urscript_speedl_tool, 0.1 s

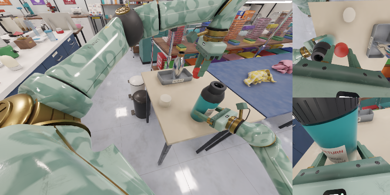R 289 401 304, -47 32 82, 87 -1 50, 85. L 228 225 377, 0 100 -1, 1 1 100, 40. Base. Camera 466, 0 72 69, 100 0 0

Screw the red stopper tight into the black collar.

speedl(in_tool([0.000, 0.000, 0.000, 0.00, 0.00, 0.00]), a=5) # right
rq_move(82) # right
speedl(in_tool([-0.107, -0.160, -0.095, 0.01, -0.01, -0.66]), a=5) # left
rq_move(185) # left
set_base([0.000, 0.000, 0.00])
